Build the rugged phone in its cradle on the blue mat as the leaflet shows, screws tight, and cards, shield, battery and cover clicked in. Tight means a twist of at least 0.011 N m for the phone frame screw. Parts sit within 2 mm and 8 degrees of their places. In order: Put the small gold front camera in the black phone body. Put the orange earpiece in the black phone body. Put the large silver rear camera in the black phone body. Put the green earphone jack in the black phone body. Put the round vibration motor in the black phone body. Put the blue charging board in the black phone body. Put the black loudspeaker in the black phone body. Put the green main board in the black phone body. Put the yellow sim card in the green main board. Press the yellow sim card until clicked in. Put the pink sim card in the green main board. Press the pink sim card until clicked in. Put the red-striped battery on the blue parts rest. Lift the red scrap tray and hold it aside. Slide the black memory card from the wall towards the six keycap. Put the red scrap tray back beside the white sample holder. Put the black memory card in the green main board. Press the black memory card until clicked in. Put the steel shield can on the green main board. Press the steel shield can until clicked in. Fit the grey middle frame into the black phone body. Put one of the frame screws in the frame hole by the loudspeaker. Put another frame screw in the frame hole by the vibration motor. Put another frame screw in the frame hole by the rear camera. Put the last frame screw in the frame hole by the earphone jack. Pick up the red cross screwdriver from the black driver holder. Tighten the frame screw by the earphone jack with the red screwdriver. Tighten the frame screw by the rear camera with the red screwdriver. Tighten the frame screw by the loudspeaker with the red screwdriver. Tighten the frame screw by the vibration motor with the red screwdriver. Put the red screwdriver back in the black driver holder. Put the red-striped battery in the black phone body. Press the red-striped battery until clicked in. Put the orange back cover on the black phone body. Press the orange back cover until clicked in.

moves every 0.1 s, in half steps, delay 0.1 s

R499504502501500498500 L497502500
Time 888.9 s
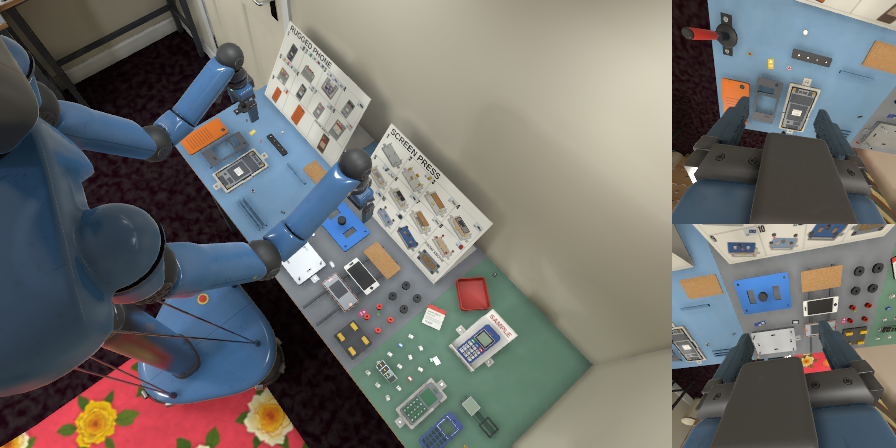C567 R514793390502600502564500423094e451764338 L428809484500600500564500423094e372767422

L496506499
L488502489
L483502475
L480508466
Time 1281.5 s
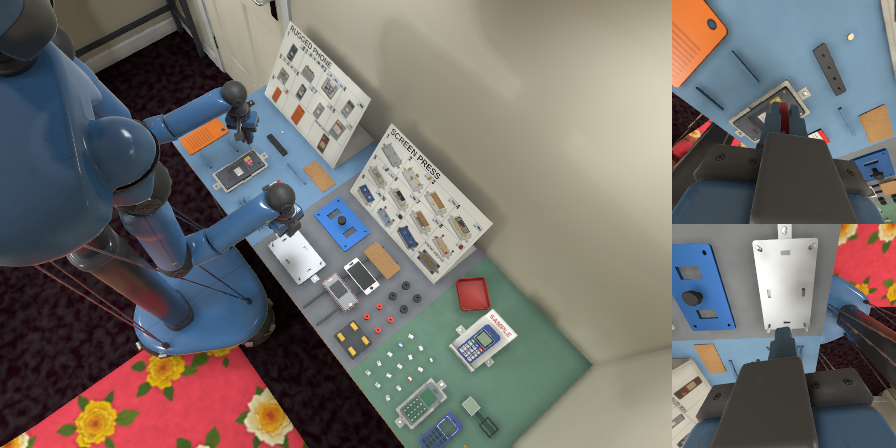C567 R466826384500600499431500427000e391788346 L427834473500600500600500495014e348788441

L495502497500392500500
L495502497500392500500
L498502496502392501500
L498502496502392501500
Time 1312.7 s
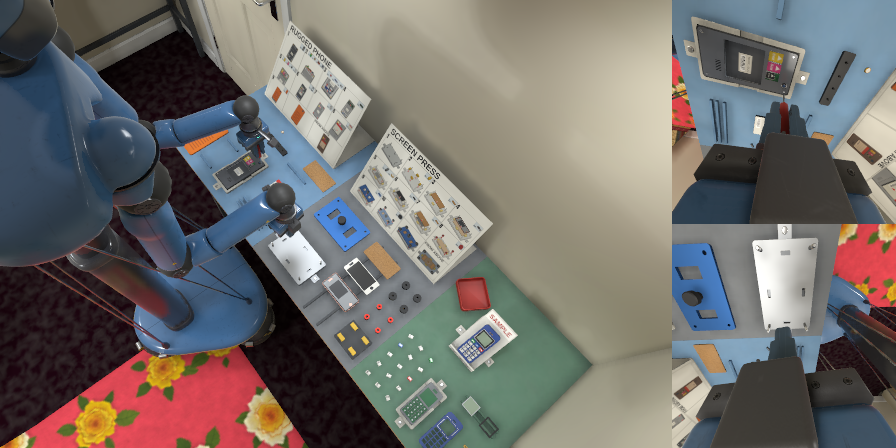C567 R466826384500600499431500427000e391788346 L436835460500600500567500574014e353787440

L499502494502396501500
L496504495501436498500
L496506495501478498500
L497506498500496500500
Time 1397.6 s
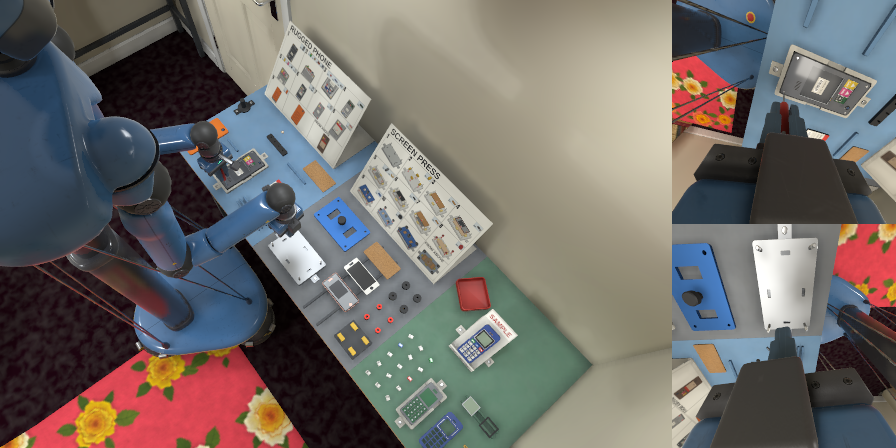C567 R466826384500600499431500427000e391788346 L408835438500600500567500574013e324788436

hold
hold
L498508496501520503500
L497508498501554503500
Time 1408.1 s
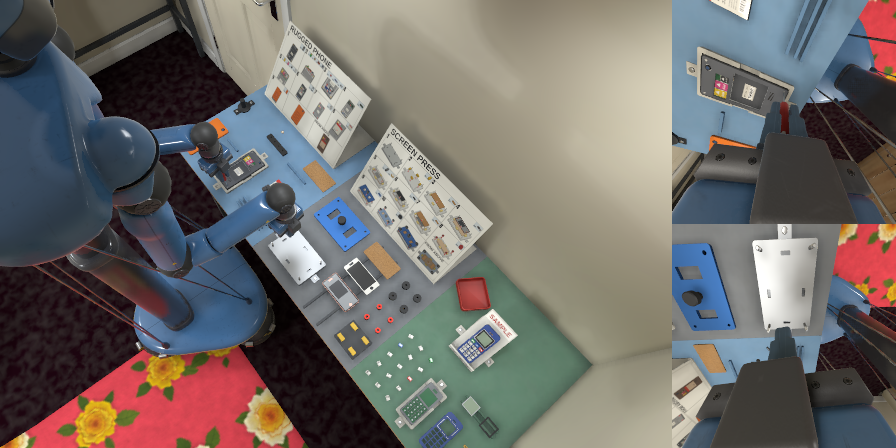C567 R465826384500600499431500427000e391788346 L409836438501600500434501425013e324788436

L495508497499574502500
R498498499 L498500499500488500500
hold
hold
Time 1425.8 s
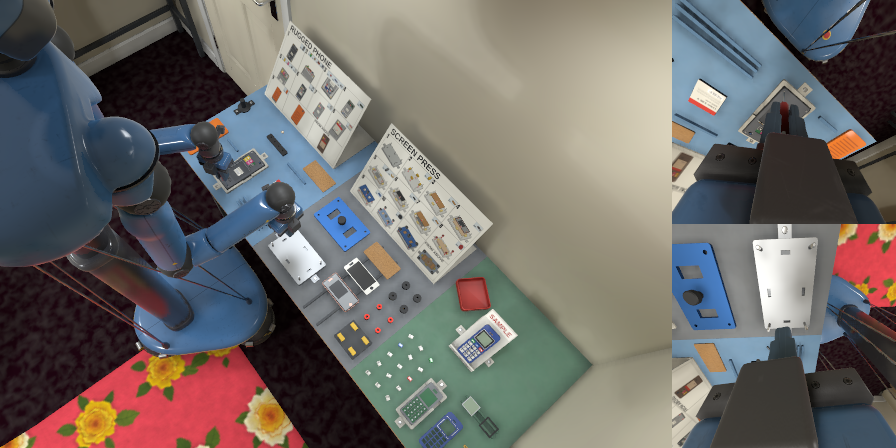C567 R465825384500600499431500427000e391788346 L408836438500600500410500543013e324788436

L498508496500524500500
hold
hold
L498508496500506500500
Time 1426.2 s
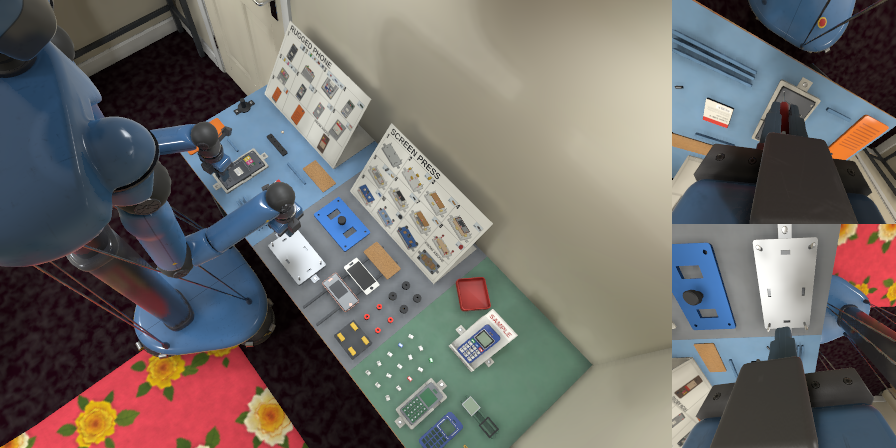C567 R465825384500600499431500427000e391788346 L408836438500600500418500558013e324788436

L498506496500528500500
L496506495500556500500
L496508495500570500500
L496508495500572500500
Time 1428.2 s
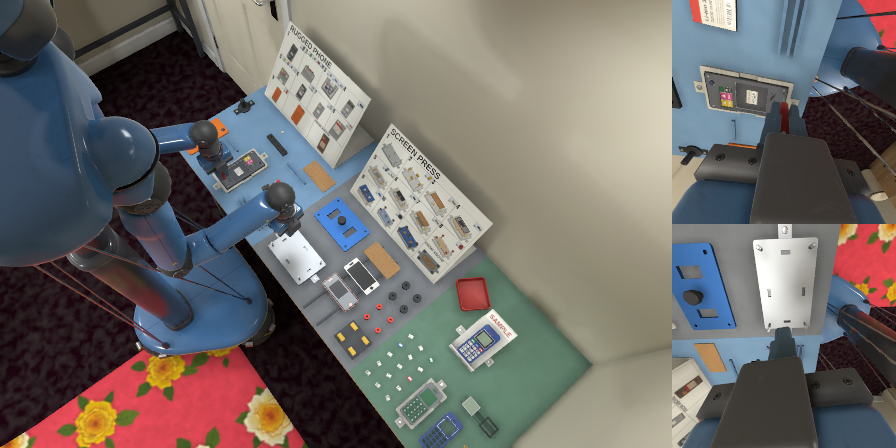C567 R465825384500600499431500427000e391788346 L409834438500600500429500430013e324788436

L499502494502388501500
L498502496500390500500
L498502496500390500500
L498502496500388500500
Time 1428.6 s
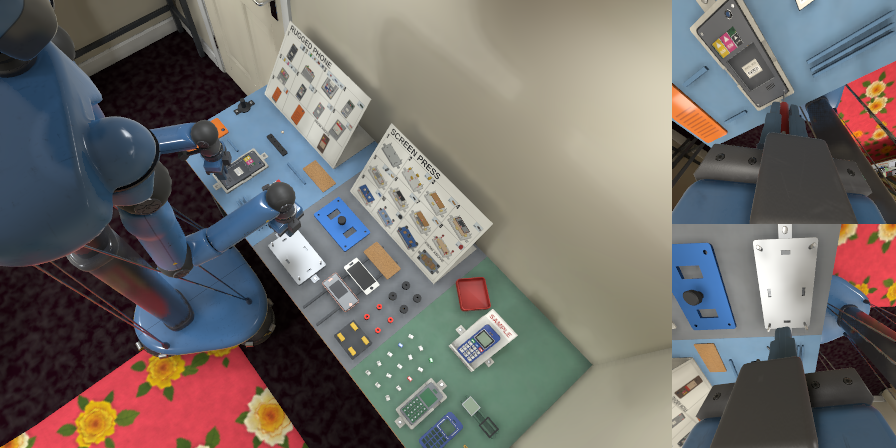C567 R466825384500600499431499427000e391788346 L409834438500600500506500400013e325788436

L497502498500388500500
L497504498500388500500
L498504496500388500500
L498502496502388501500
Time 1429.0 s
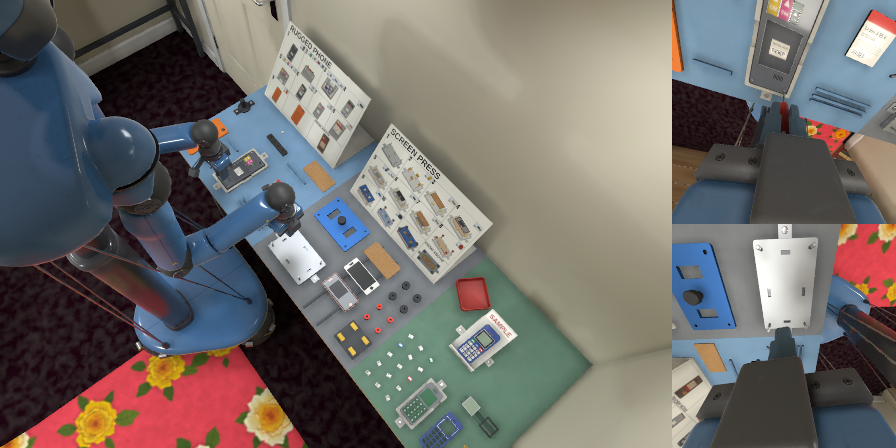C567 R465825384500600499431500427000e391788346 L408834439500600499580500440013e325788436

L498502496502390501500
L496502495501390498500
L496502495501388498500
L496502495500388500500
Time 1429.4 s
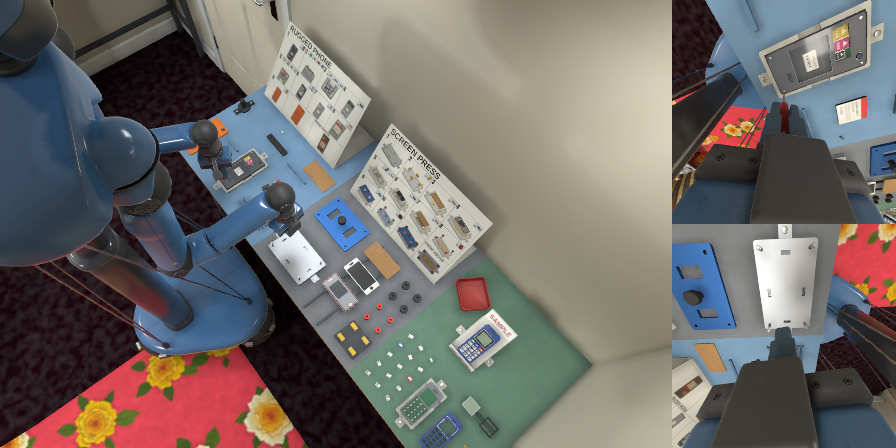C567 R466825384500600499431499427000e391788346 L408834438500600500598500520013e324788436

L496502495500388500500
L498502496500388500500
L498502496500396500500
L498502496500436500500
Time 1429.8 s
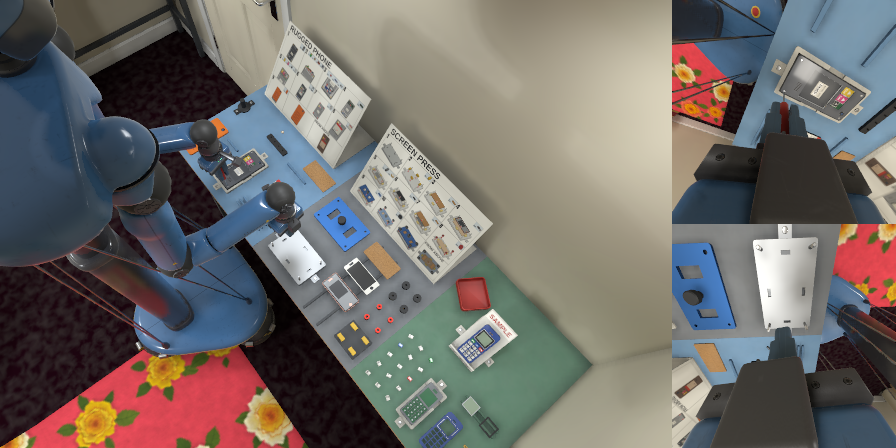C567 R465825384500600499431500427000e391788346 L408834438500600499549501587013e324788436

hold
hold
L496502495502500501500
hold
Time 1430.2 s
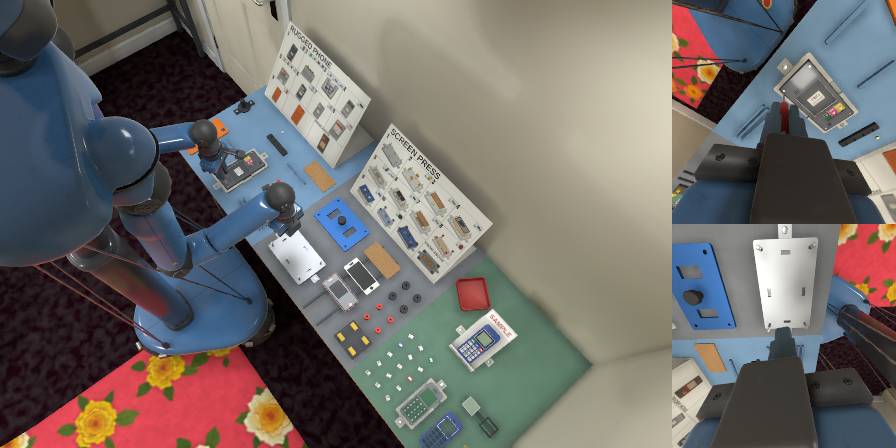C567 R465825384500600499431500427000e391788346 L408834438500600499532501595013e324788436

L498504496500500500500
hold
L498502496
hold
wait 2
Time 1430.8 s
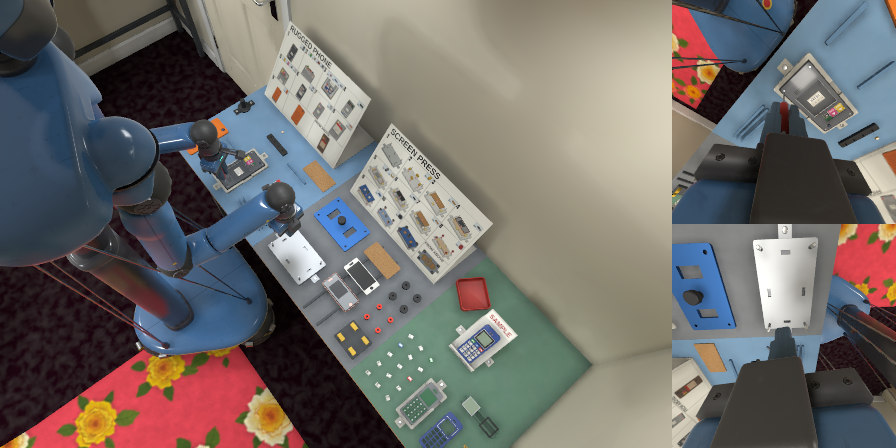C567 R465825384500600499431500427000e391788346 L408834438500600499532501595013e324788436

L498506496
L498510496
L498510496
L498508496
L498508496
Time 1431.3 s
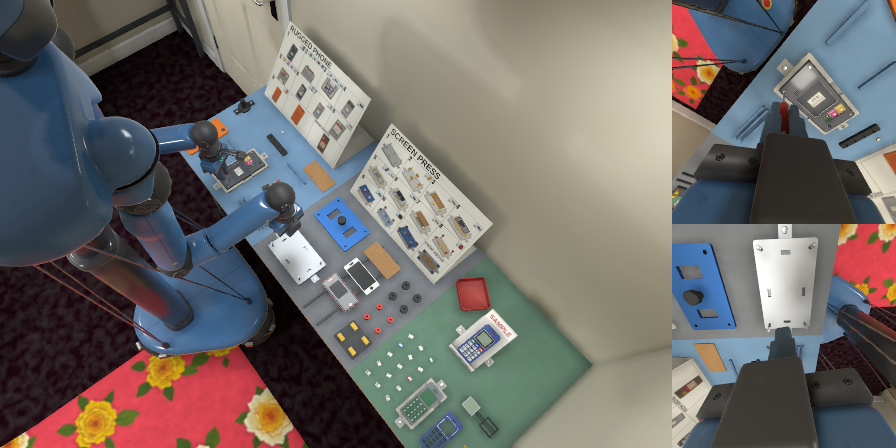C567 R465825384500600499431500427000e391788346 L408835438500600499532501595013e324788436

L495508497
hold
hold
hold
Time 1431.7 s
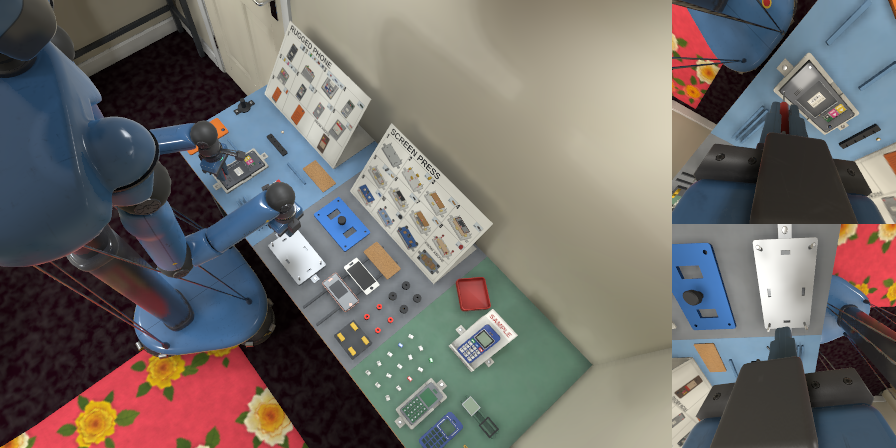C567 R465825384500600499431500427000e391788346 L408835438501600499532500595013e324788436

L497510498500518500500
L497508498500552500500
L498508496502576501500
L498508496502584501500
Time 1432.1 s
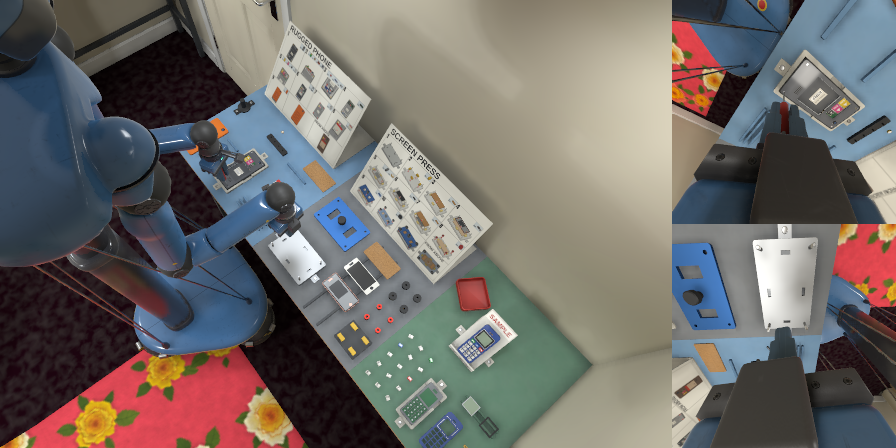C567 R465825384500600499431500427000e391788346 L408835439501600499549501587013e324788436

L497508498500586500500
L497508498500572500500
L498506496502538501500
hold
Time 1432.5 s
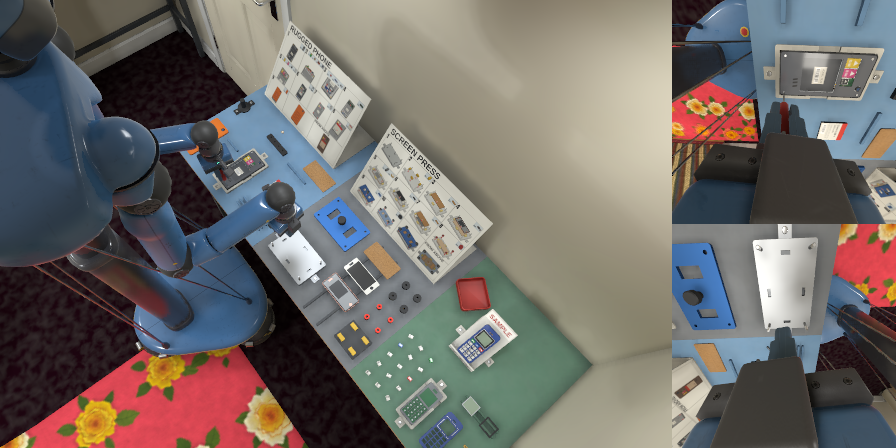C567 R465825384500600499431500427000e391788346 L408836439500600499590500544013e324788436

L497506498500502500500
hold
hold
L498506496502514501500
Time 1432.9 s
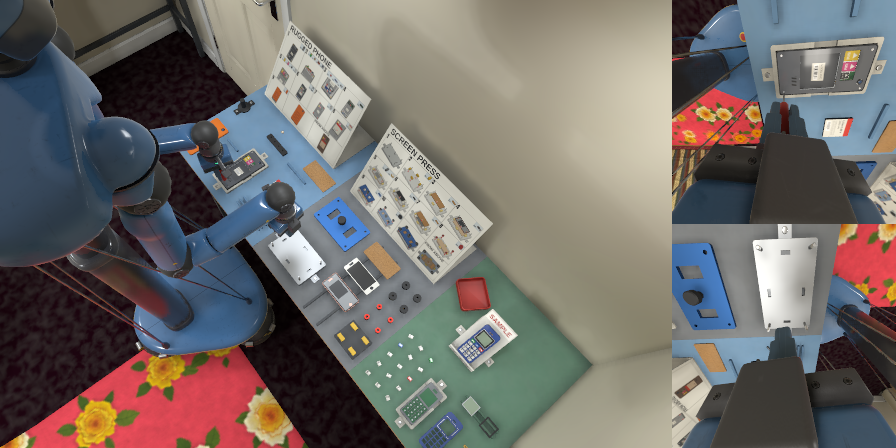C567 R465825384500600499431500427000e391788346 L408836439500600499592500540013e324788436

L498506496502546501500
L498506496500574500500
L496508495500586500500
L496506495500588500500
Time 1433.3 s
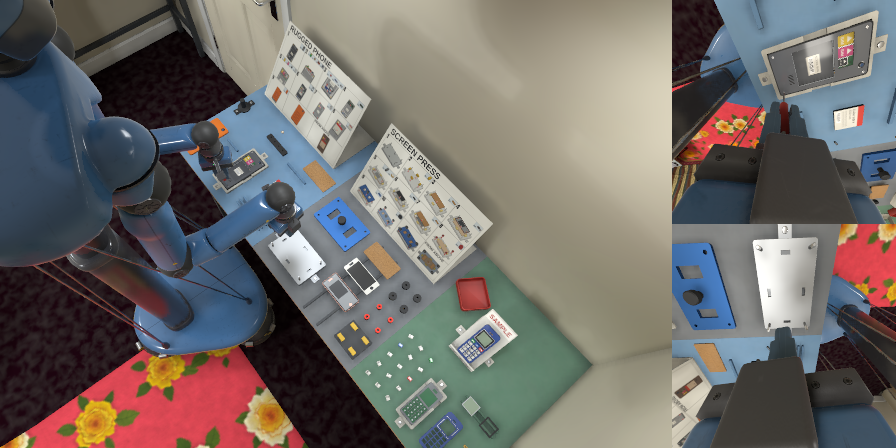C567 R465825384500600499431500427000e391788346 L409836439500600500599500511014e324788436

L495506497500578500500
L495506497500546500500
L496506495502518501500
L498506496501506503500
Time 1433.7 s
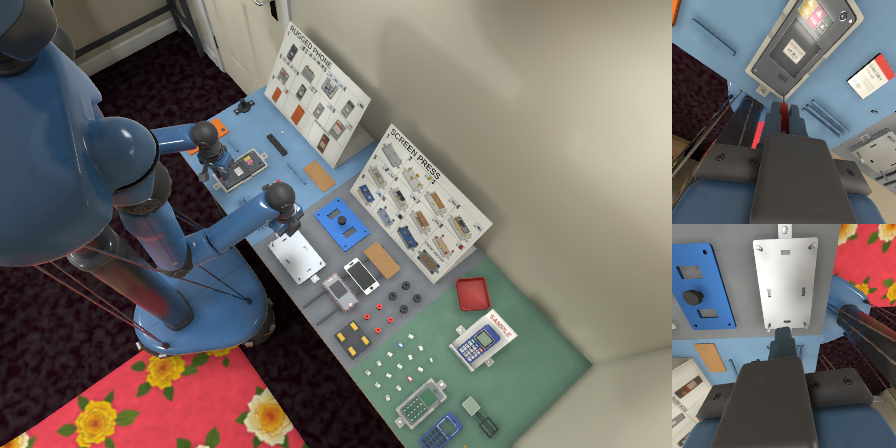C567 R465825384500600499431500427000e391788346 L409836439501600500592499461013e324788436

hold
hold
L495506497500510500500
L495506497500542500500
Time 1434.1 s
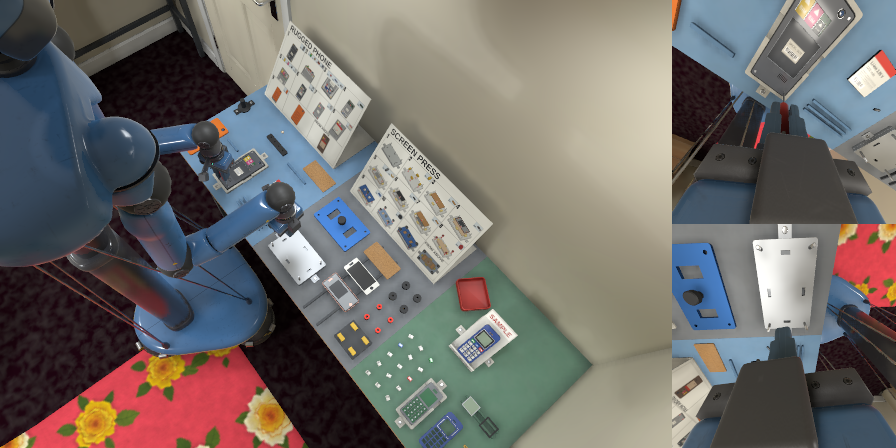C567 R465825384500600499431500427000e391788346 L409836439500600500591500460013e324788436

L496508495502572501500
L496508495502584501500
L495508497500588500500
L495506497500584500500
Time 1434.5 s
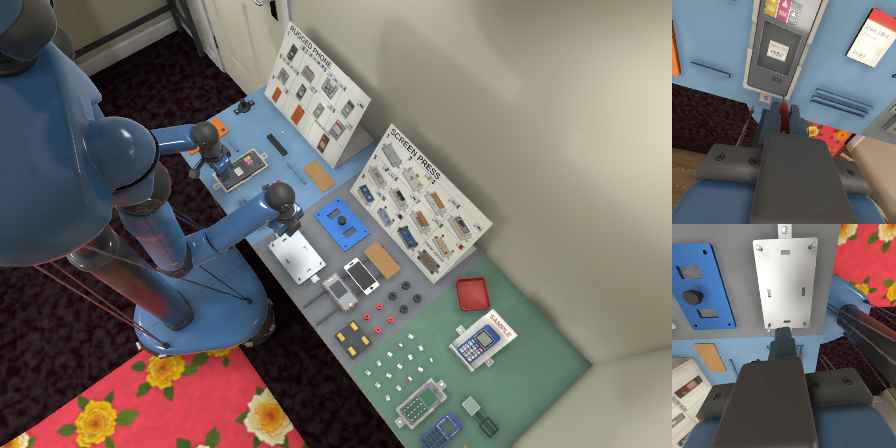C567 R465825384500600499431500427000e391788346 L409836438500600500566500425014e324788436

L496506495502554501500
hold
hold
L497496498500498500500
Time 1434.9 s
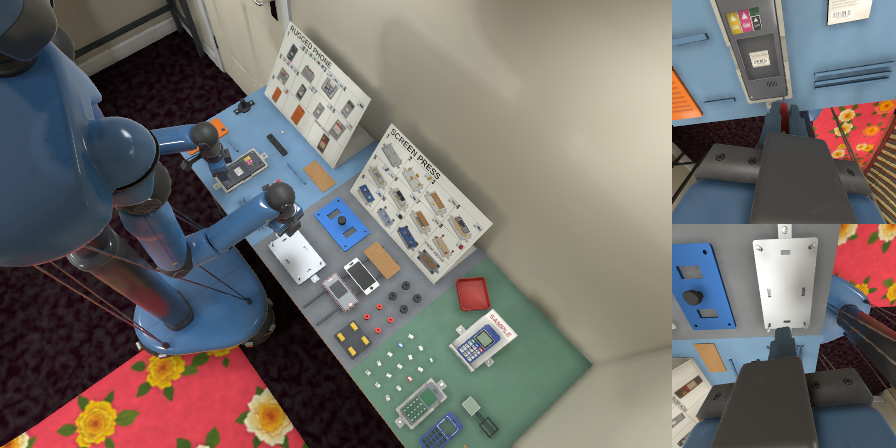C567 R465825384500600499431500427000e391788346 L409836438500600500532500405013e324788436

hold
L497498498502492501500
L497500498502482501500
L498502496502474501500
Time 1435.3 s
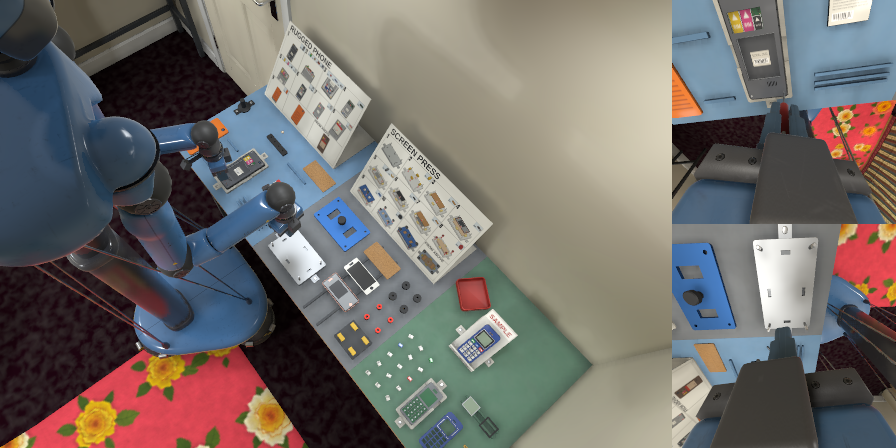C567 R466825384500600499431499427000e391788346 L409835438500600500535499406013e324788436

L498502496502472501500
L498496496500482500500
L498490496500488500500
L493492500500454500500
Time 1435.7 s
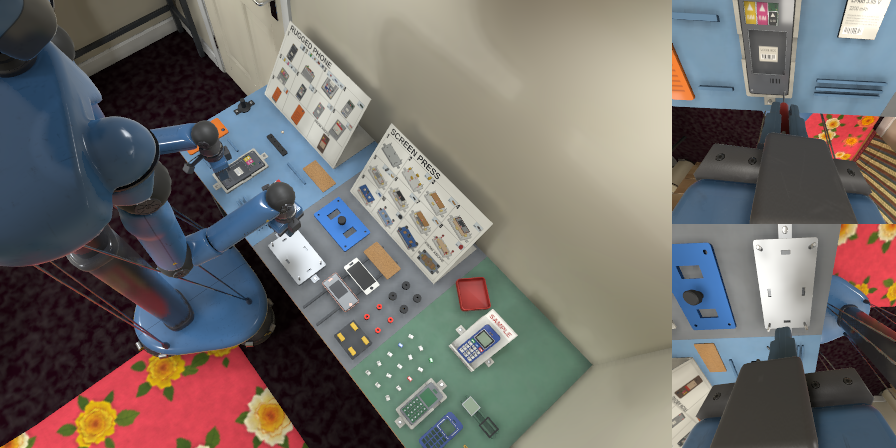C567 R465825384500600499431500427000e391788346 L409834439500600500551500414013e325788436

L490498508500412500500
L483502515500394500500
L477504523500390500500
L474504528500390500500
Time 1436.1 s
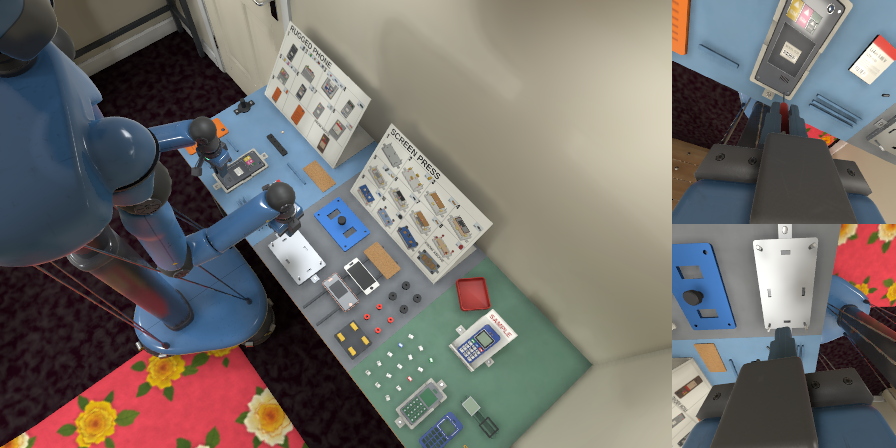C567 R466825384500600499431500427000e391788346 L407833441500600499589500454013e323788436

L474502528502390501500
L473502525502390501500
L477504520503392499500
L481504514503392499500
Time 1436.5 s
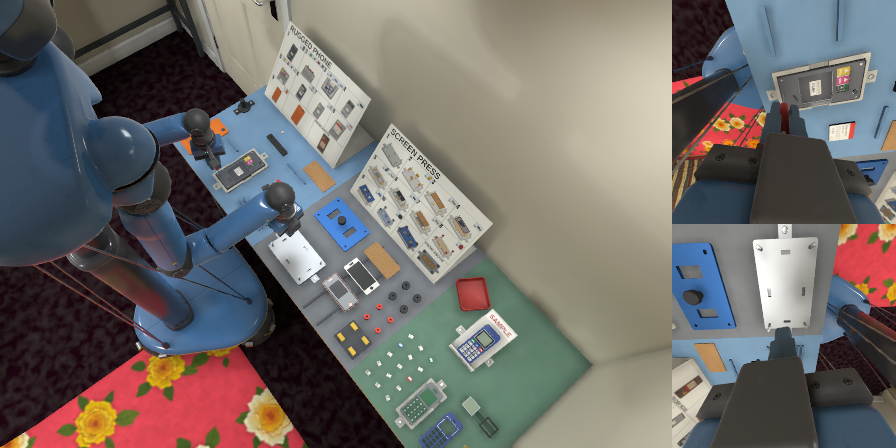C567 R465825384500600499431500427000e391788346 L401833448500600499593501536013e318787434

L486502510500390500500
L492502504500390500500
L497504498502398501500
L499504494502438501500
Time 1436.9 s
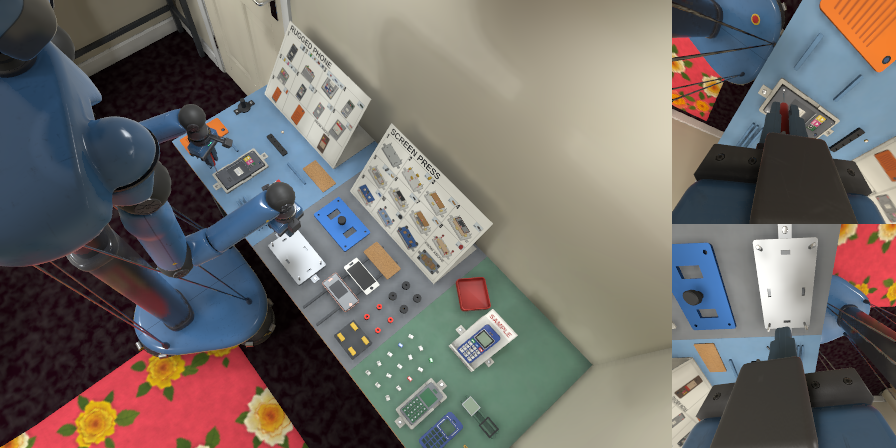C567 R465825384500600499431500427000e391788346 L399833451500600499535501594013e316787432

L498502496500478500500
hold
hold
hold
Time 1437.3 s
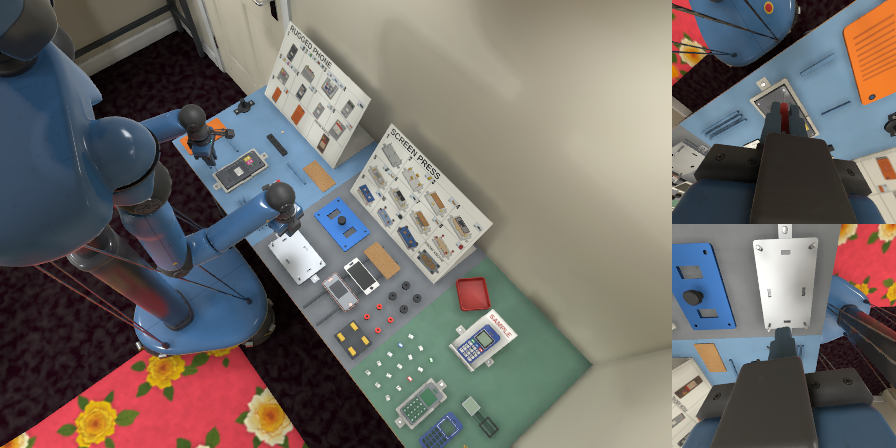C567 R465825384500600499431500427000e391788346 L399833451500600500507500600013e316787432

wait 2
L496508495
L496514495
L496514495
L498510496
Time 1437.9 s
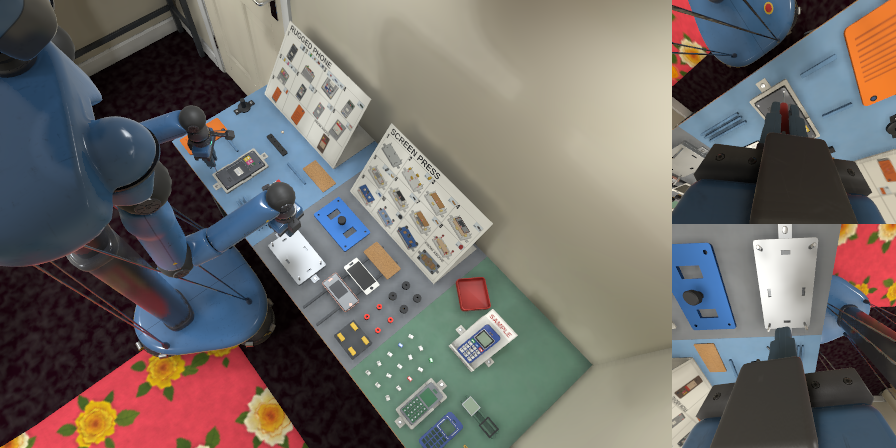C567 R465825384500600499431500427000e391788346 L398835451500600500507500600013e315787432

L496508495
L496506495
L496506495
hold
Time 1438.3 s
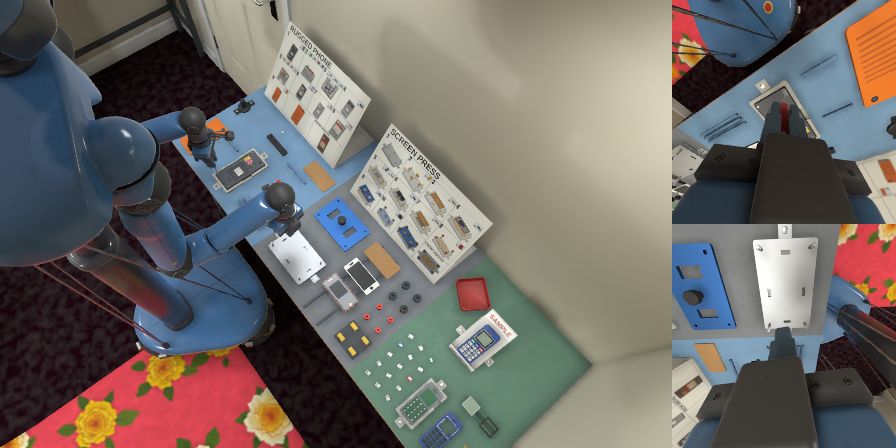C567 R465825384500600499431500427000e391788346 L398835451500600500507500600013e315787432

hold
L496508495500520500500
L498508496500554500500
L497506498500576500500
L497506498499582502500
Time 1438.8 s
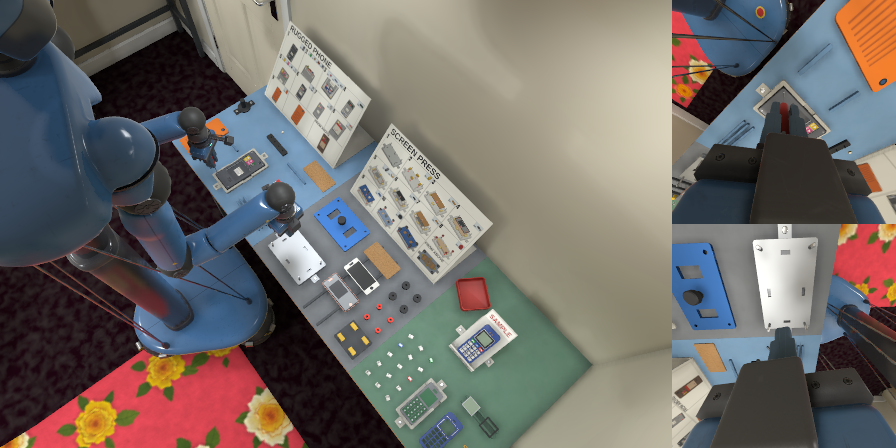C567 R465825384500600499431500427000e391788346 L398835451500600500534500594013e315787432

L497508498499584502500
L495508497500586500500
L496508495500586500500
L496508495500584500500
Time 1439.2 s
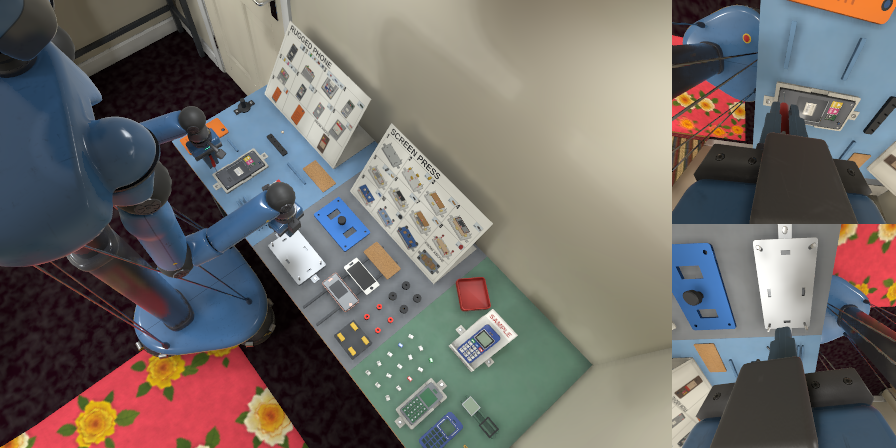C567 R466825384500600499431500427000e391788346 L398835451501600500583500555013e315787432

L496506495499584502500
L496508495499586502500
L499508494501586503500
L497508493502584501500
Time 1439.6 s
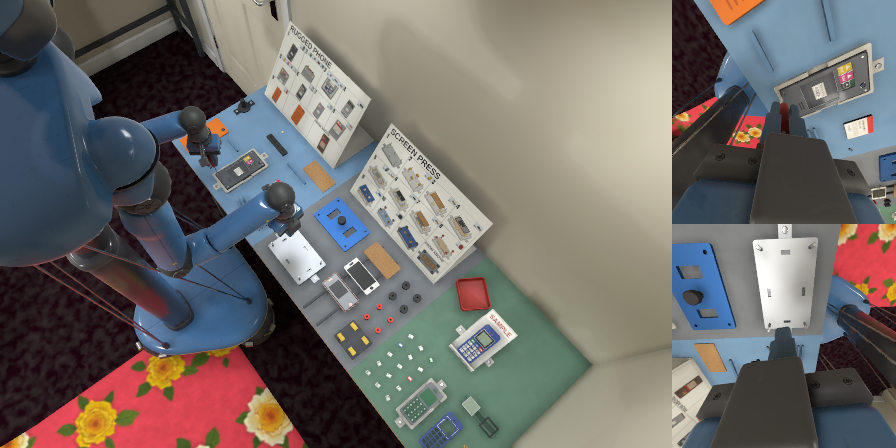C567 R465825384500600499431500427000e391788346 L399835451500600500600500494013e315787432

L497508493500584500500
L498508496497586501500
L498508496499586502500
L496506495500584500500
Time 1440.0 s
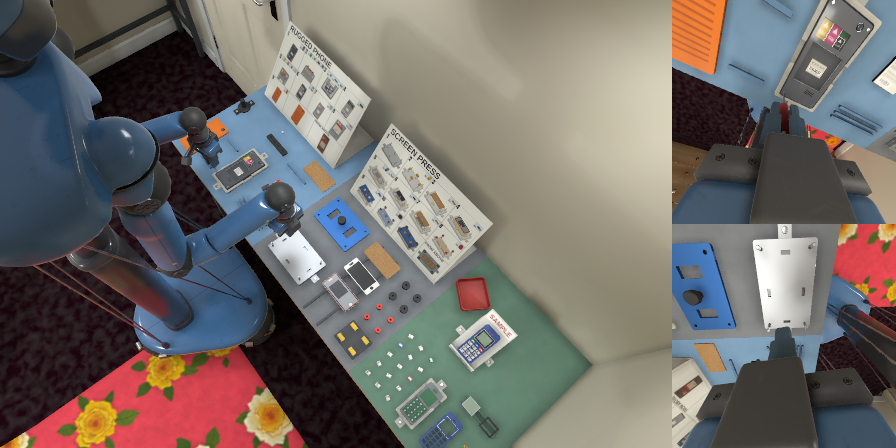C567 R465825384500600499431500427000e391788346 L399836451500600500576500435013e316787432

L495506497500584500500
L495506497500584500500
L496508495502584501500
L496508495502584501500
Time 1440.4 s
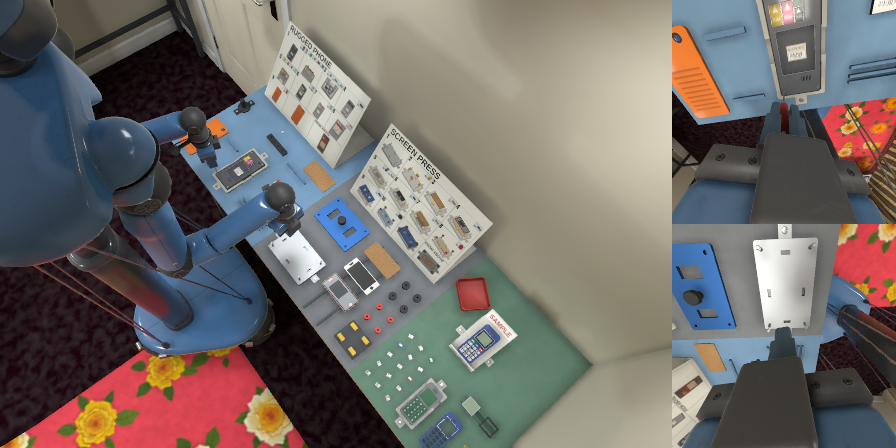C567 R465825384500600499431500427000e391788346 L399836451501600500523500403013e315787432

L496508495501586503500
L495508497499584502500
L493508496500584500500
L494508494502584501500
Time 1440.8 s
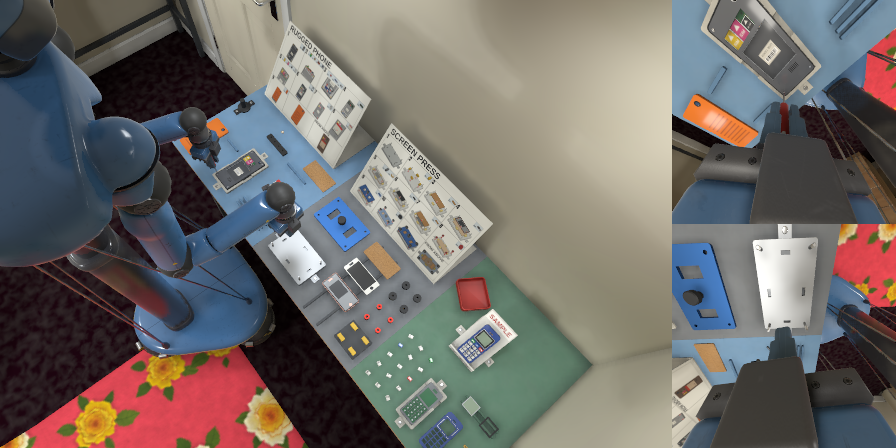C567 R466825384500600499431500427000e391788346 L399836451500600500459500409013e315787432

L494508494502584501500
L496508495499584502500
L496508495499586502500
L498508496499586502500
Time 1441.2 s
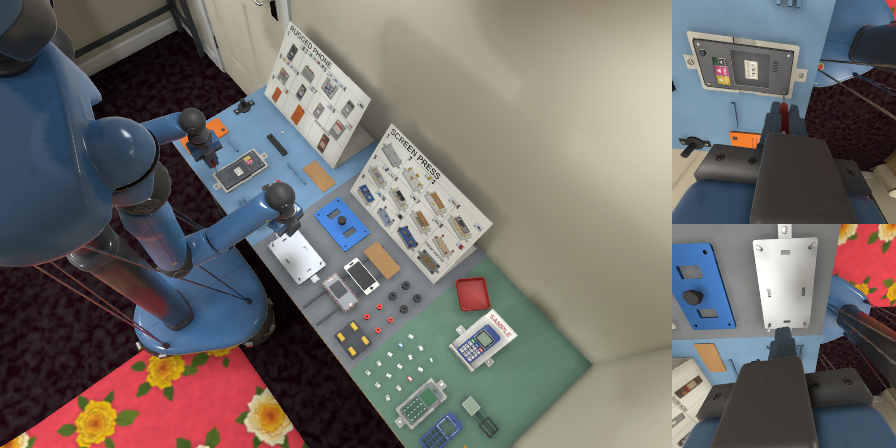C567 R465825384500600499431500427000e391788346 L399836451501600500413501451013e315787432

L495508497500584500500
L495508497500584500500
L495508497500584500500
L496508495502584501500
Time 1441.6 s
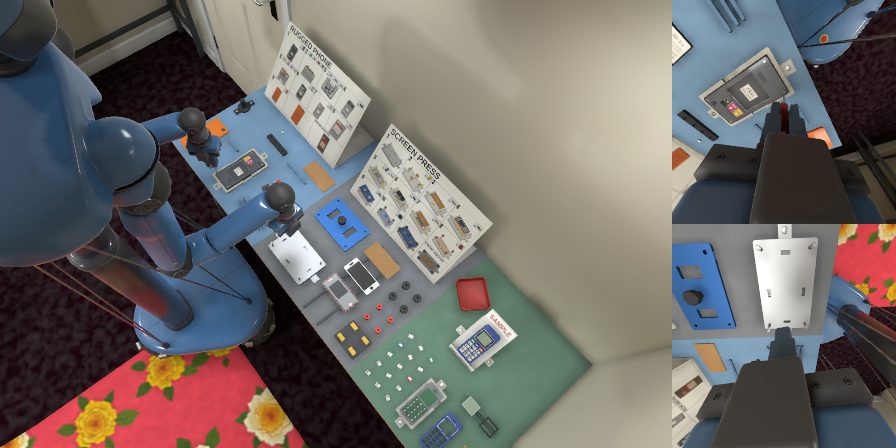C567 R465825384500600499431500427000e391788346 L399836451501600500401501514013e315787432

L496508495502578501500
L497508498499550502500
hold
L496508495500502500500
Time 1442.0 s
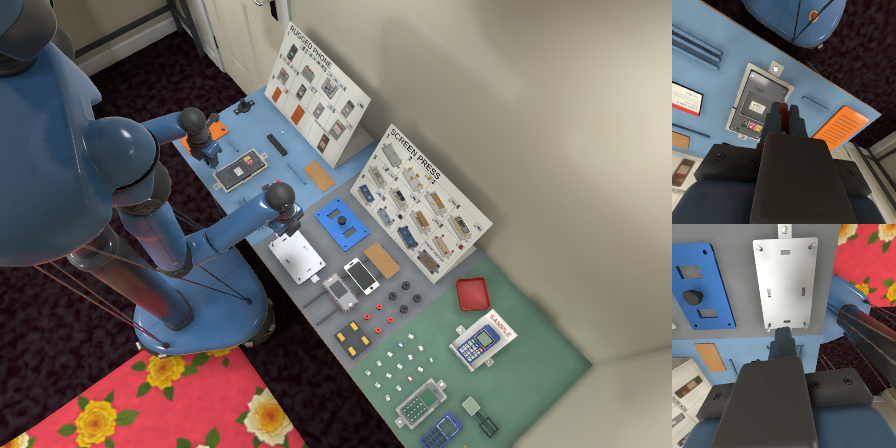C567 R465825384500600499431500427000e391788346 L399836451500600500417501556013e315787432

hold
L498498499
L498498499
L498500496500492500500
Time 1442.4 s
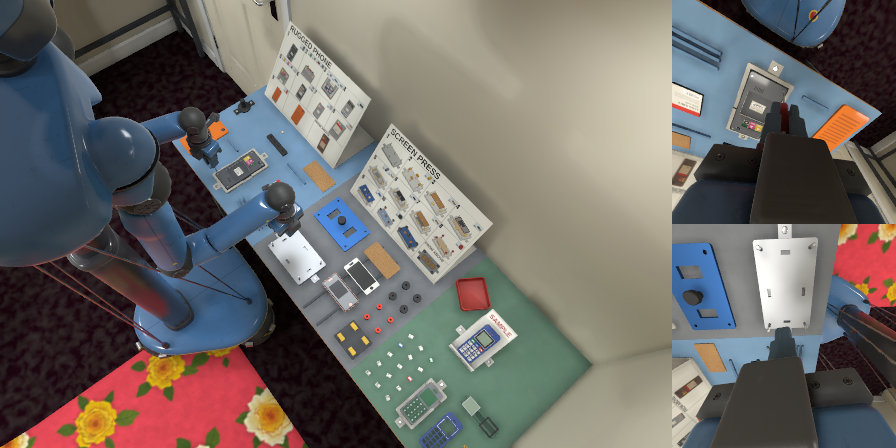C567 R465825384500600499431500427000e391788346 L399835451501600500417501556013e315787432

L497502493500452500500
L497502493500410500500
L499502494502392501500
L501502496502388501500
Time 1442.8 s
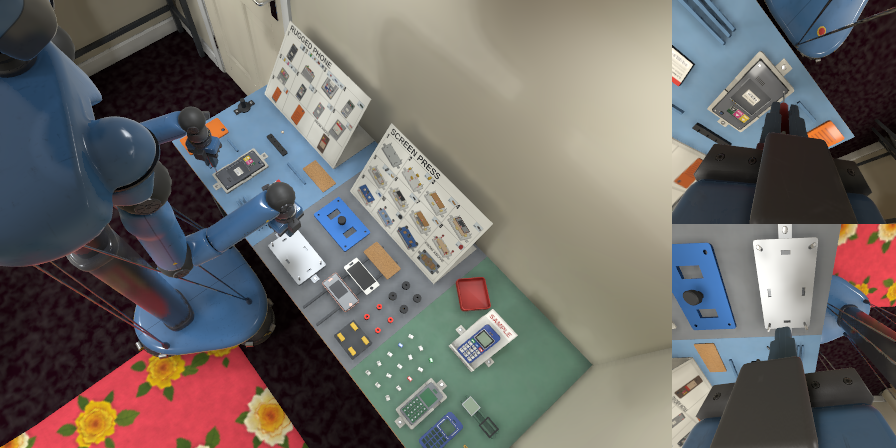C567 R465825384500600499431500427000e391788346 L398835451500600500401500513013e315787432

L499502497500386500500
L498502496500388500500
L498504496500388500500
L498504496500388500500
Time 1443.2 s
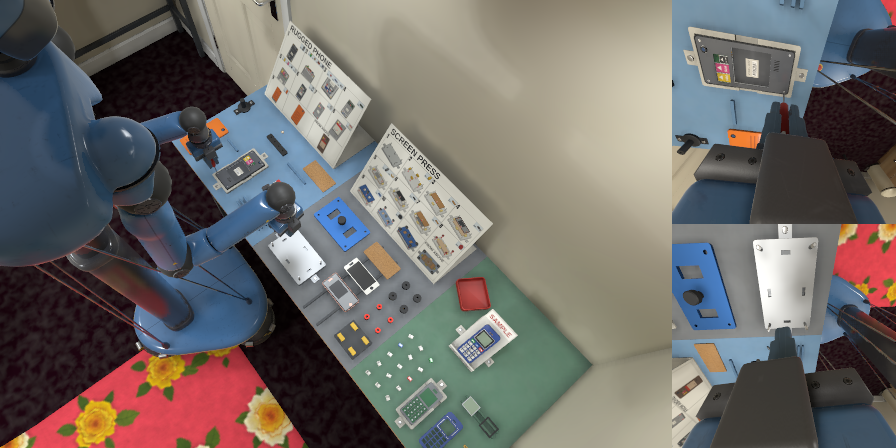C567 R466825384500600499431499427000e391788346 L399835451500600500426500433013e315787433

L498502496500388500500
L498502499500386500500
L498504499500386500500
L498504496500388500500
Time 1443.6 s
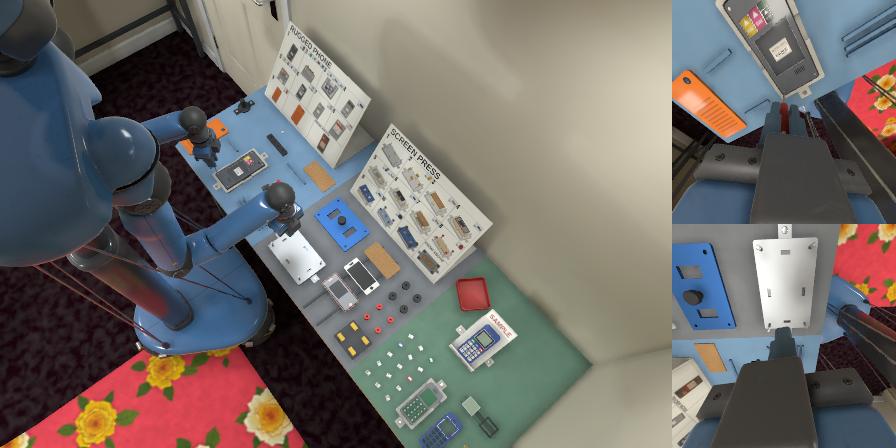C567 R465825384500600499431500427000e391788346 L399835451500600500504500400013e316787432

L498502496500388500500
L497502498500386500500
L495502497500388500500
L497502493502388501500
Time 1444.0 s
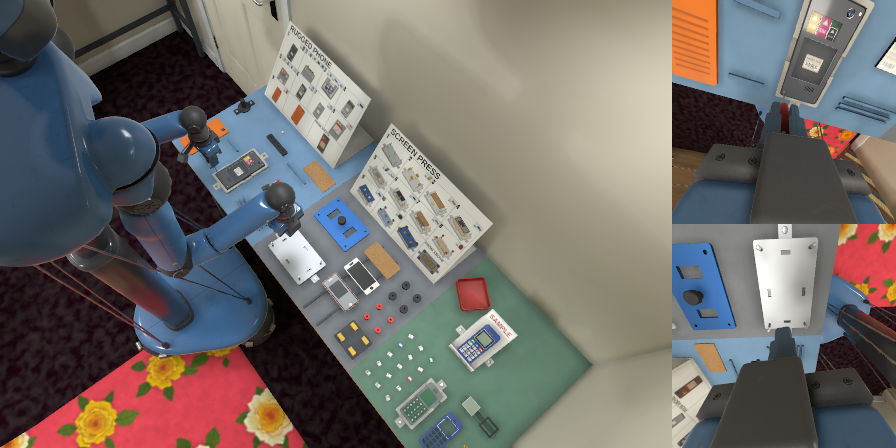C567 R465825384500600499431500427000e391788346 L399835451500600499578500438013e316787432

L499504494502386501500
L497504498500386500500
L497502498500388500500
L498502496500388500500
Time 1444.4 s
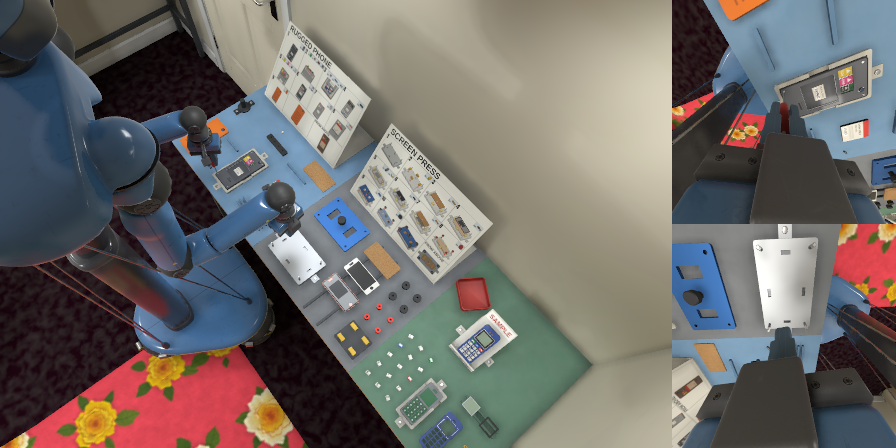C567 R466825384500600499431499427000e391788346 L399835451499600499598501519013e316787432

L496502495501386498500
L494504494501394498500
L496506495500436500500
L498508496
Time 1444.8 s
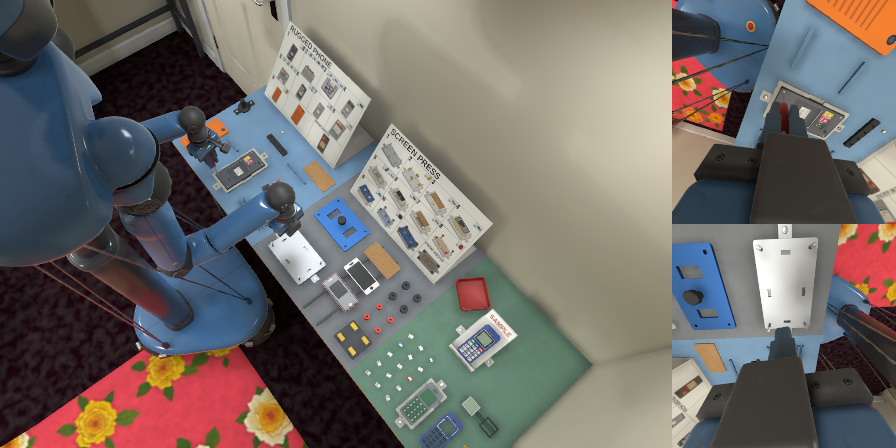C567 R465825384500600499431500427000e391788346 L398835451500600499555500583013e315787432

L498508496500496500500
L496508495
hold
hold
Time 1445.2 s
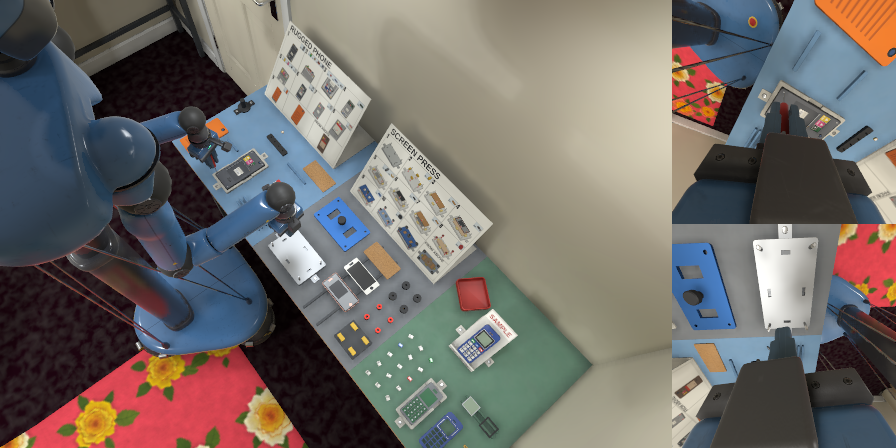C567 R466825384500600499431500427000e391788346 L398836451501600499551500586013e315787432

L496506495500520500500
L498506496501554503500
L498508496501576503500
L496508495500582500500
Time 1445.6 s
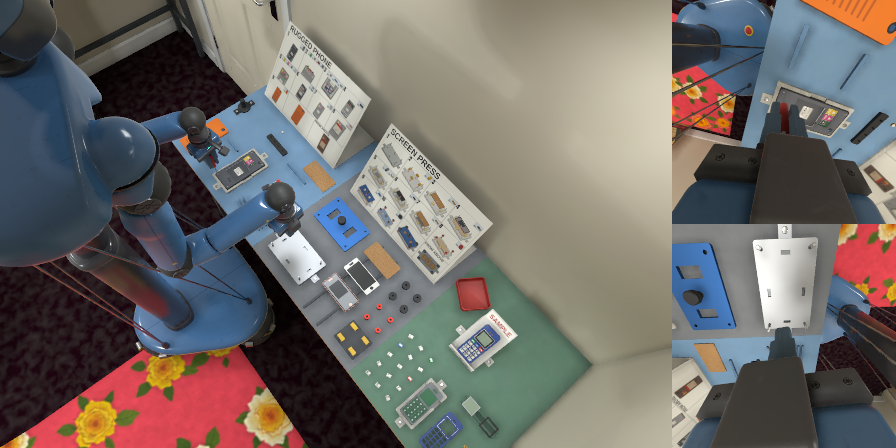C567 R465825384500600499431500427000e391788346 L399836451500600500572500569013e315787432

L496508495500584500500
L498508496499584502500
L498508496499584502500
L496508495500584500500
